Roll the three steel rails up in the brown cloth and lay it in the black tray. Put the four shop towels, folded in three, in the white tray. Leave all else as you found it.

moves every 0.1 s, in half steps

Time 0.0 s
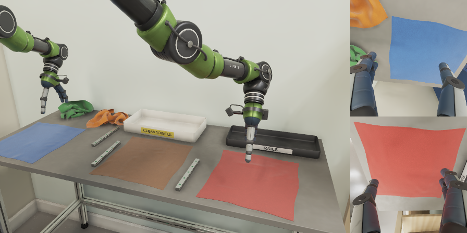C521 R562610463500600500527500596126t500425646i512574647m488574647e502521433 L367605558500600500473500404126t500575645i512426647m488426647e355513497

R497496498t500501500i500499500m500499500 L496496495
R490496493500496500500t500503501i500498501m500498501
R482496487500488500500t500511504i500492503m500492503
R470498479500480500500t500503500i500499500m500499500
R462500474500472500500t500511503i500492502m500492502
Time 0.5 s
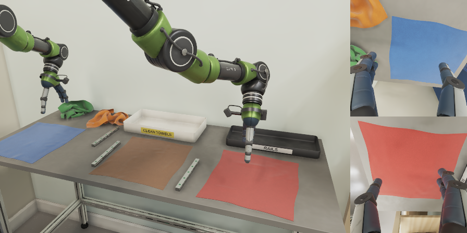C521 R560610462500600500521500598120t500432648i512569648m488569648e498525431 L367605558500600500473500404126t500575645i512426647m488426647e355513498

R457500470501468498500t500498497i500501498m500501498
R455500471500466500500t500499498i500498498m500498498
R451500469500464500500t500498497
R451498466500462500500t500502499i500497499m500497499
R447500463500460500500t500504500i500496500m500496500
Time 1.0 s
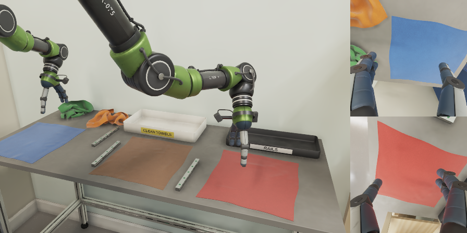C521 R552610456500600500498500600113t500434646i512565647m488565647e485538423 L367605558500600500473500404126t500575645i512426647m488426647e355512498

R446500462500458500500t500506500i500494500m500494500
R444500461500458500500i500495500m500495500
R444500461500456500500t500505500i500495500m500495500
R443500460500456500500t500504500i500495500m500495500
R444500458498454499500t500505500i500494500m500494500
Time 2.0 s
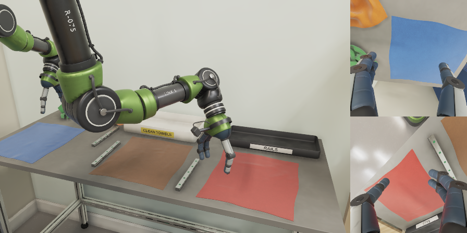C521 R531611441500600500442500581080t500451646i512549647m488549647e456551401 L367605558500600500473500404126t500575645i512426647m488426647e355512498

R444502461500456500500t500508500i500494500m500494500
R446502462500458500500t500501500i500498500m500498500
R447500463500458500500t500504500i500495500m500495500
R449500465500460500500i500490500m500490500
R452500464500460500500t500503500i500498500m500498500
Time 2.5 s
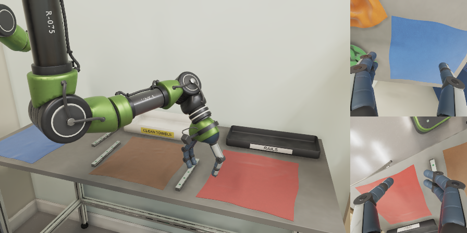C521 R521611435500600500422500562061t500460646i512538647m488538647e443552390 L367605557500600500473500404126t500575645i512426647m488426647e355512498

R454502465500462500500t500511498i500492499m500492499
R457502468500464500500t500504500i500496500m500496500
R460502470500468500500t500505500i500495500m500495500
R462500474501472498500t500505500i500495500m500495500
R470500479501478498500i500495500m500495500
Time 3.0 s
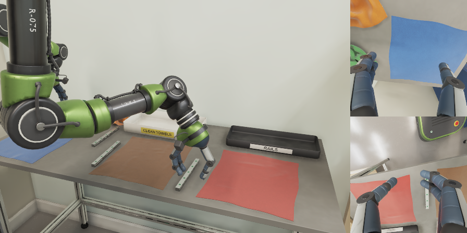C521 R513611429500600500410500543046t500468645i512531647m488531647e432551382 L367605557500600500473500404126t500575645i512426647m488426647e355512498

Rt500505499i500496499m500496499
Rt500514496i500488497m500488497
Rt500505499i500496499m500496499
Rt500511497i500491498m500491498
Rt500493503i500505502m500505502
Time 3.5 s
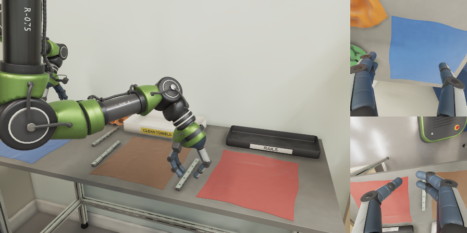C521 R512611428500600500408500539025t500480643i512522645m488522645e429550379 L367605557500600500473500404126t500575645i512426647m488426647e355512498

hold
hold
Rt500497500
R498498496
hold
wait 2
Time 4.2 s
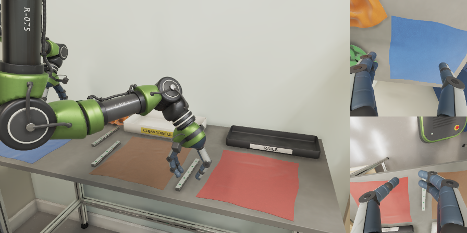C521 R511611428500600500408500539039t500471645i512528647m488528647e429550379 L367605557500600500473500404126t500575645i512426647m488426647e355512498

R499500502
R501500523
R502502550i500499500m500499500
R504506576
R503512590t500501500
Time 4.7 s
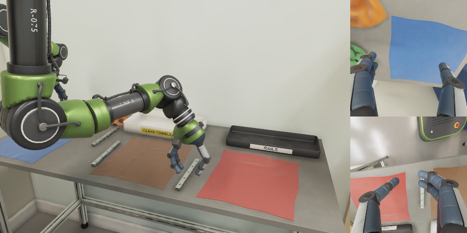C521 R512612435501600500408501539039t500471645i512527647m488527647e433551381 L367605557500600500473500404126t500575645i512426647m488426647e355512498

R503518597501498503500
R505522598t500501500i500499500m500499500
R504528596
R504532593
R502538584
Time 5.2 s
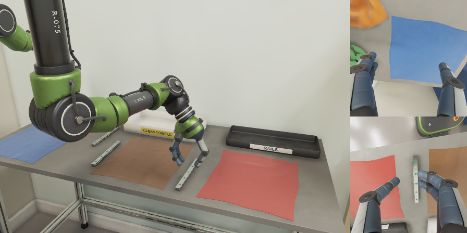C521 R513617452499600500408500538037t500472645i512527647m488527647e444552391 L367605558500600500473500404126t500575645i512426647m488426647e355512498

R504540576i500499500m500499500
R503544563t500501500
R502544553t500501500
R503548541t500504499i500497499m500497499
R502550533t500500501i500499500m500499500
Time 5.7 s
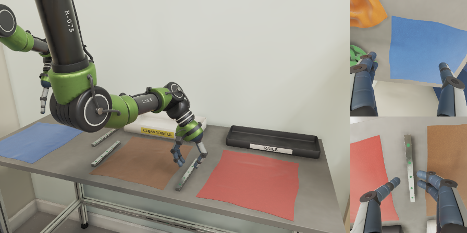C521 R513625465499600500408499538034t500474645i512525647m488525647e451552401 L367605558500600500473500404126t500575645i512426647m488426647e355512498

R501552523t500500501
R501550516
R500536510
hold
hold
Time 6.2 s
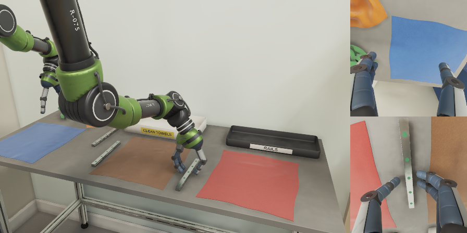C521 R514634469499600500408499538034t500474646i512525647m488525647e453551406 L367605558500600500473500404126t500575645i512426647m488426647e355512498

R499502497
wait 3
R498500499
R498502499
hold
R498502499
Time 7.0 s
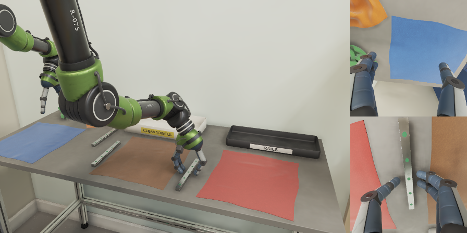C521 R514634469499600500408499538034t500474646i512525647m488525647e454551406 L367605558500600500473500404126t500575645i512426647m488426647e355512498

R499502497
R499504497
R501504498
R500504500
R500504500
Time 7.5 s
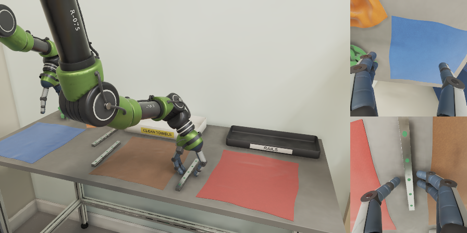C521 R514635469499600500408499538034t500474646i512525647m488525647e454551406 L367605558500600500473500404126t500575645i512426647m488426647e355512498

R498504499
Rt500500499
R498498499
hold
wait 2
R499498497
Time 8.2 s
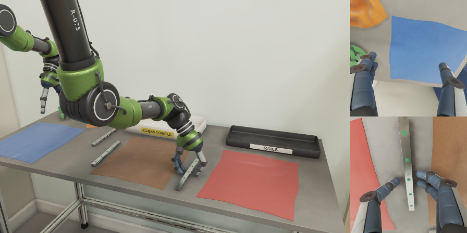C521 R514635469499600500408499538034t500474645i512525647m488525647e454551406 L367605558500600500473500404126t500575645i512426647m488426647e355512498

hold
Rt500502501i500496500m500497500
Rt500504501i500495500m500495500
Rt500504500i500495500m500495500
Rt500506500i500495500m500495500
Rt500506500i500495500m500495500
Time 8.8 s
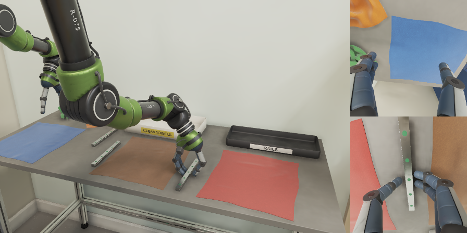C521 R514635469499600500408499538022t500479646i512519647m488519647e454551406 L367605558500600500473500404126t500575645i512426647m488426647e355512498

Rt500505500i500495500m500495500
Rt500506500i500495500m500495500
Rt500506500i500495500m500495500
Rt500505500i500499500m500499500
Rt500505498i500496498m500496498
Rt500516492i500486494m500487494
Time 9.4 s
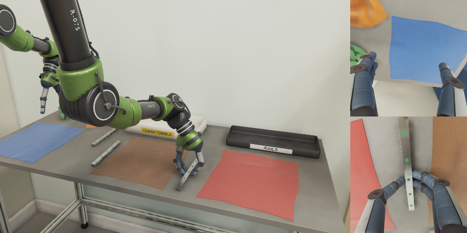C521 R514635469499600500408499538012t500486646i512515647m488515647e454551406 L367605558500600500473500404126t500575645i512426647m488426647e355512498

Rt500526485i500478490m500478490
Rt500528482i500475488m500476488
Rt500527483
Rt500526485
Rm500475488
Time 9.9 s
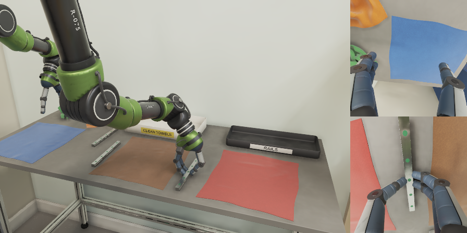C521 R514636469499600500408499538009t500488644i512514646m488514646e454551406 L367605558500600500473500404126t500575645i512426647m488426647e355512498

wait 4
R498496499
hold
hold
R497482501500502500500
R493468503501506498500
R491458506501508498500
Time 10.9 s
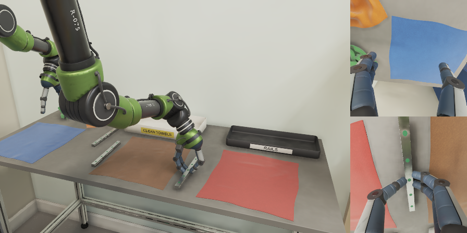C521 R513633469500600500408499540009t500488644i512514646m488514646e454551406 L367605558500600500473500404126t500575645i512426647m488426647e355512498

R487460505501512498500
R485468507501516498500
R483478507500520500500
R480484511500526500500t500525486i500474487
R476490513502528501500
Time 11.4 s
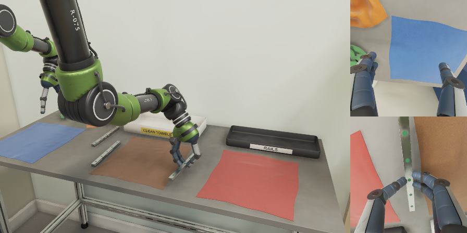C521 R510628471500600501414500551009t500488644i512514646m488514646e453551406 L367605558500600500473500404126t500575645i512426647m488426647e355512498

R473492515503532499500
R469492517503532499500
R466492518503534499500
R462494520502534501500
R460494519502536501500
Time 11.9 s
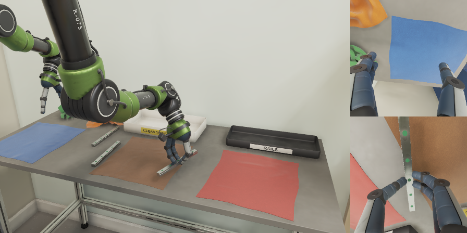C521 R504628475501600502427499568009t500488644i512514646m488514646e454550409 L367605558500600500473500404126t500575645i512426647m488426647e355512498

R459494520503536502500
R458494522504538501500
R458496522504538501500
R458496522503538499500
R458496522502538501500
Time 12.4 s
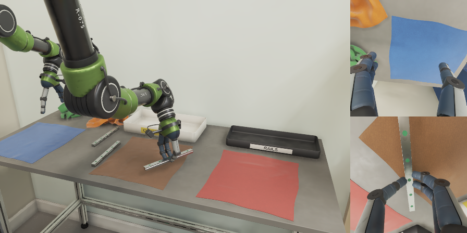C521 R496627479502600504446497584009t500488644i512514646m488514646e454550413 L367605558500600500473500404126t500575645i512426647m488426647e355512498

R460496523502538501500
R461498521502540501500
R461498521502540501500
R462496523501540503500
R462496523501538503500
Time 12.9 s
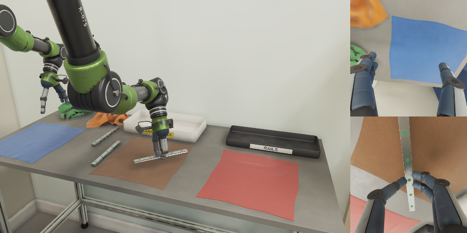C521 R489627484502600505470496595009t500488644i512514646m488514646e454548418 L367605558500600500473500404126t500575645i512426647m488426647e355512498

R464498524501538503500
R464498524501538503500t500524487m500474487
R465498522501538503500
R466498520502538504500
R467498519502536504500
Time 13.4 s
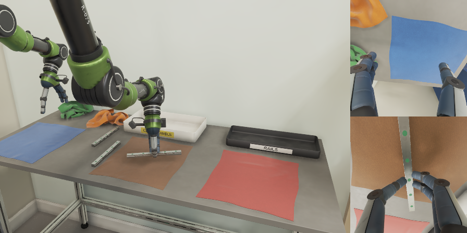C521 R482628489502600505495495600009t500488644i512514646m488514646e455546424 L367605558500600500473500404126t500575645i512426647m488426647e355512498

R469500517501536503500
R471500517501534503500
R473500515501534503500
R474500513502532501500
R476500510502532501500
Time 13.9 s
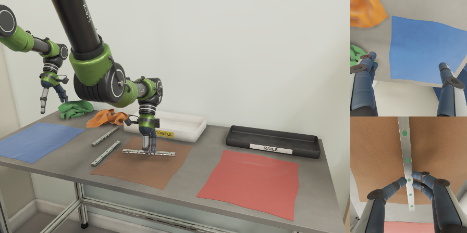C521 R477628492502600505518495598009t500488644i512514646m488514646e455545427 L367605558500600500473500404126t500575645i512426647m488426647e355512498

R477502508502528501500
R481506506498524503500
R482510505495520504500
R485516504492516504500
R486520503491512503500
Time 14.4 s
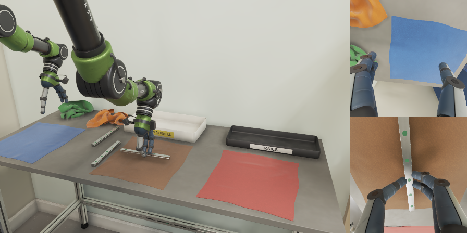C521 R473631493501600502532498595009t500488644i512514646m488514646e456544430 L367605558500600500473500404126t500575645i512426647m488426647e355512498

R490516500
R494508498
hold
hold
Rt500524488i500474486
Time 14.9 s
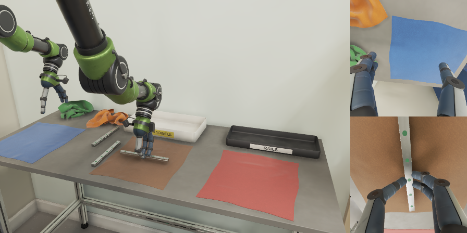C521 R472633494500600499534500594009t500488644i512514646m488514646e457542434 L367605558500600500473500404126t500575645i512426647m488426647e355513498

hold
hold
hold
hold
R498498499
R499500497
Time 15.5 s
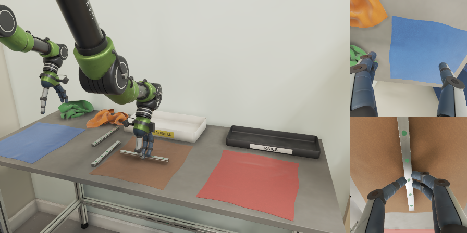C521 R472633494500600499534501594009t500487644i512513646m488513646e457542434 L367605558500600500473500404126t500575645i512426647m488426647e355512498

R499502497
R499502497
hold
R498500499
R498502499
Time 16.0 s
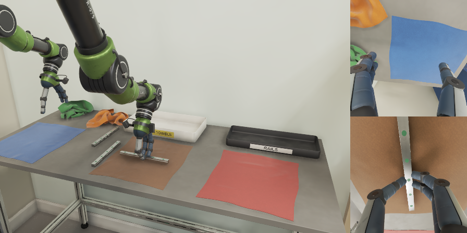C521 R472634494500600499534501594009t500487644i512513646m488513646e457542434 L367605558500600500473500404126t500575645i512426647m488426647e355513498

hold
R499502497
hold
R499502497
hold
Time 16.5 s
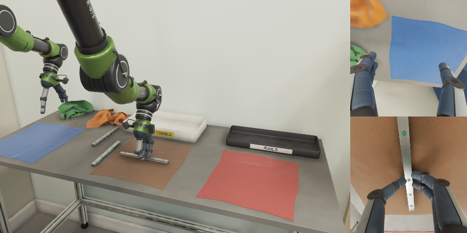C521 R472635494500600499534501594009t500487644i512513646m488513646e457541435 L367605558500600500473500404126t500575645i512426647m488426647e355513498

R499502497
hold
R499502497
hold
hold
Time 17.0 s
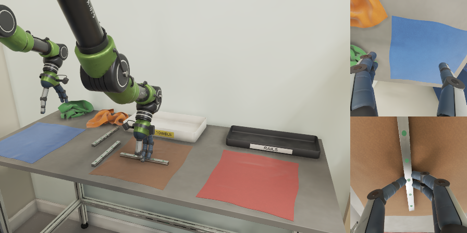C521 R472636494500600499534501594009t500487645i512513646m488513646e457541435 L367605558500600500473500404126t500575645i512426647m488426647e355513498

hold
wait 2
R500500500t500520491i500481491m500481491
Rt500507498i500493498m500493498
Rt500499500i500501500m500501500
R499500497t500498499i500502500m500502500
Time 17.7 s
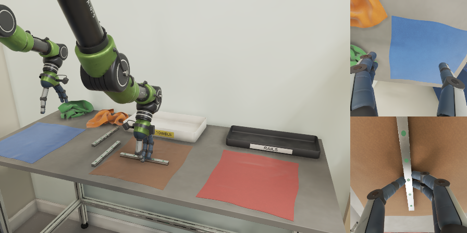C521 R472636494500600499534500594011t500485645i512514646m488514646e457541436 L367605558500600500473500404126t500575645i512426647m488426647e355512498

Rt500498499i500503500m500503500
Rt500497500i500504500m500504500
Rt500495500i500507500m500507500
Rt500494501i500507501m500507501
Rt500494501i500506501m500507501
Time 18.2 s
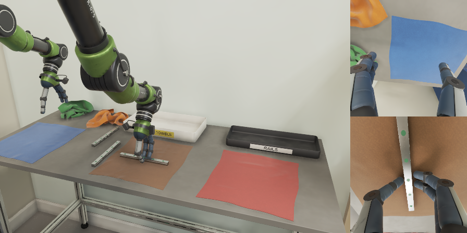C521 R472636494500600499534500594022t500480645i512519646m488519646e457541436 L367605558500600500473500404126t500575645i512426647m488426647e355512498

R499498497t500495501i500505501
Rt500496501m500505501
hold
Rt500502500i500499500m500499500
Rt500508497i500494498m500493498
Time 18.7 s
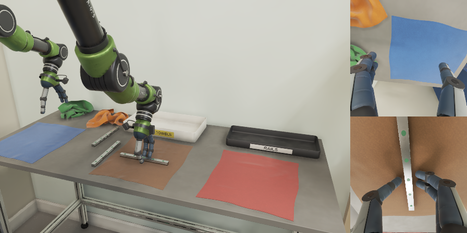C521 R472636494500600499534501594027t500478645i512522646m488522646e457541436 L367605558500600500473500404126t500575645i512426647m488426647e355512498

Rt500514495i500489497m500489497
Rm500490497
Rt500494503i500504502m500504502
Rt500490503m500506502
Rt500489503i500506502m500507502
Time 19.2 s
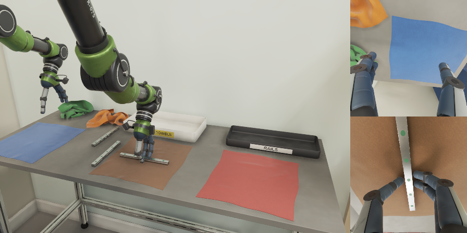C521 R472636494500600499534501594023t500479645i512519646m488519646e457541436 L367605558500600500473500404126t500575645i512426647m488426647e355512498

Rt500496501m500504501
hold
R499498497i500503500 Lt500498501i500502501m500502501
R499494497503500499500 L499498494500496500500t500494502i500505502m500505502
R499492497m500502500 L498498492500494500500t500498501i500501501m500501501
R499488497504500498500i500500501 L498500489500492500500t500491503i500507502m500507502
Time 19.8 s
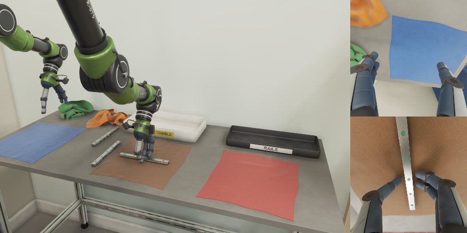C521 R472635494500600500534500594029t500477646i512523647m488522647e457541435 L367606558500600500475500403126t500572647i512428648m488428648e355512498

R499486497504500498500i500499500 L499500487500490500500t500500499i500500499m500500499
R498484496506500499500i500499500m500499500 L499502487500490500500t500493502i500505501m500505501
R498484496i500500499m500500499 L499502487501488498500t500504497i500497498m500497498
R499484497506500499500m500500499 L499504487501488498500t500499500i500501500m500501500
R499484497506502499500t500499500i500501500m500501500 L500504486503488499500t500490502i500508502m500508502
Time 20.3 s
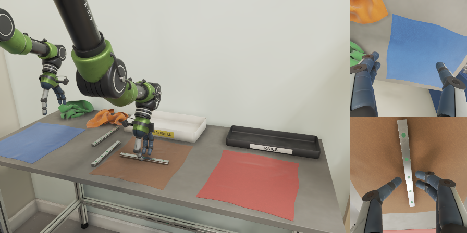C521 R472632494501600503534496594028t500477646i512522646m488522646e456543431 L367607556500600500482500402120t500568647i512431648m488431648e354515496

R501484496506506499500 L500506483500486500500t500498499i500502499m500502499
R501484496507512500500t500498500i500502501m500502501 L500508483500482500500i500501498m500501498
R501484488507522500500i500501500 L501510481500474500500t500503497i500499498m500499498
R501486481509530501500i500502500 L502512480500468500500t500499499i500502499m500502499
R502484472510538502500t500499500m500501500 L504512476500464500500t500496500i500504500m500504500
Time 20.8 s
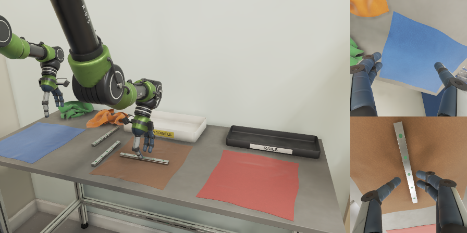C521 R472630492502600508545492589032t500475646i512524647m488524647e455546425 L368609554500600500497500400111t500565646i512436647m488436647e353520492

R503486463509542504500t500498500i500502500m500502500 L504514473500462500500t500496500i500504500m500504500
R504484456511544505500 L506516470500460500500t500496500i500504500m500504500
R504486449510544502500i500502500m500502500 L507518469500460500500t500496500i500504500m500504500
R504486442510544502500i500501500 L508520467500460500500t500496500i500504500m500504500
R503486439510544502500t500499500i500502500 L508520467501460498500t500496500i500505500m500505500
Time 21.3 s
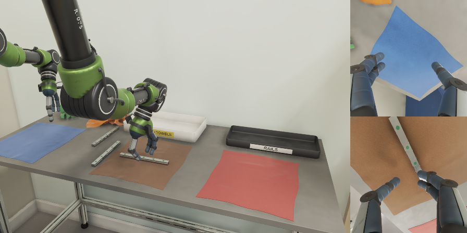C521 R473627485503599514567488574036t500473646i512526647m488526647e453550412 L369612549499600500520500402100t500559646i512442647m488442647e351527486

R503484436512544504500i500501500m500501500 L508520467501458498500t500496500i500505500m500505500
R503484436510544502500t500498500i500502500m500502500 L507518469501458498500t500491500i500510500m500510500
R502484438509544504500i500501500 L509518470500458500500i500506500m500506500
R499484441507544505500t500498500i500502500m500502500 L508516471500458500500t500500499i500501500m500501500
R497484444501546506500i500501500 L507516473500460500500t500496500i500505500m500505500
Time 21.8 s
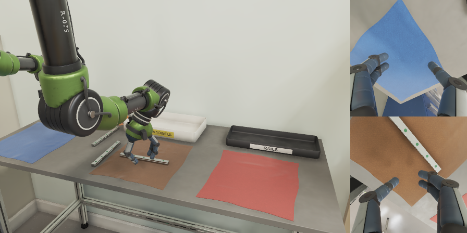C521 R474624472506598519587486548041t500471646i512528647m488529647e447552396 L371616543500600500549500413084t500551645i512450647m488450647e348534478

R496484446497544505500t500498500i500501500 L504514473500460500500t500495500
R496482446493544507500i500501500m500501500 L504512473501460498500t500495500
R496482446491542506500i500502500m500501500 L504512473500460500500t500490500i500505500m500505500
R496482446490542508500 L504510473501460498500t500495500i500505500m500505500
R495482448491542506500t500499500m500502500 L504510476500462500500t500495500i500510500m500510500
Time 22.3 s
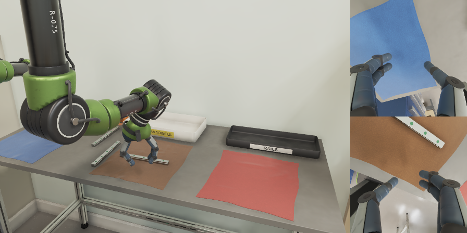C521 R473621462506599512597491521044t500469646i512530647m488530647e442552387 L372619538500600500570500429066t500541646i512458647m488458647e346539469

R493482447493540507500 L504510476500462500500t500495500i500505500m500505500
R493482447493540507500t500498500i500501500 L503510478500464500500i500505500m500505500
R492482448493538507500 L503508478500464500500t500495500i500505500m500505500
R494484449491536506500i500501500m500501500 L503508478501466498500t500495500i500505500m500505500
R494484452492534504500i500501500 L502508480501468498500t500495500i500505500m500505500
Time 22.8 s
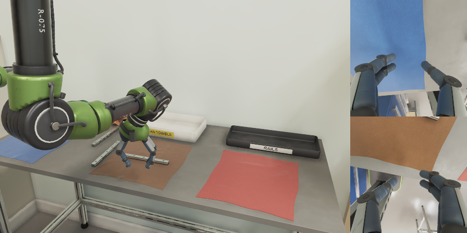C521 R472618452504600506600496496047t500467646i512531647m488531647e436551381 L372621534500600500585500447051t500535646i512466647m488466647e345544462

R493484454494534505500t500499500i500502500m500501500 L501508481501468498500t500495500i500505500m500505500
R494484457494532505500 L501506481500470500500t500495500i500505500m500505500
R492484458494530505500m500501500 L501504484500472500500t500495500i500505500m500505500
R492486458494528505500 L501504484500474500500t500498500i500502500m500502500
R492488465495524504500 L502502487500478500500t500489497i500509498m500509498
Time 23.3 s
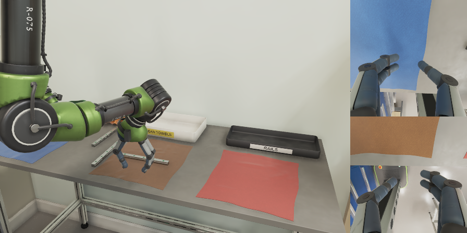C521 R471615444501600501597499476049t500467646i512533647m488532647e430550376 L373622532500600500594500465039t500528646i512472647m488472647e344546455

R494492477 Lt500497499i500502499m500502499
Lt500489497i500509498m500509498
Lt500503501i500499501m500499501
hold
hold
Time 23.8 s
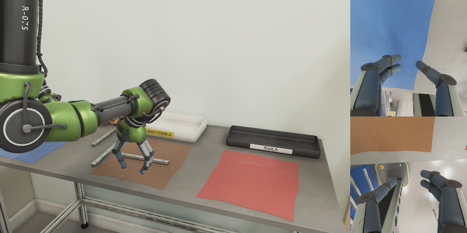C521 R470614442500600500596500471049t500467646i512533647m488532647e428549375 L373622531500600500595500469031t500525645i512476646m488476646e343547453

L499500497
hold
R501500496 L499500494
R501502496
hold
hold
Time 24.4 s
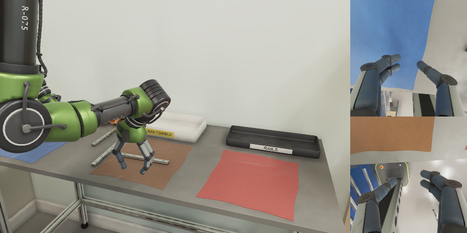C521 R471614442501600500596499471049t500467646i512533647m488532647e428549375 L373623530500600500595500469033t500526645i512476647m488476647e343547453

R501500498
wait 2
B501498500
B506490498
B514478496
B522466494
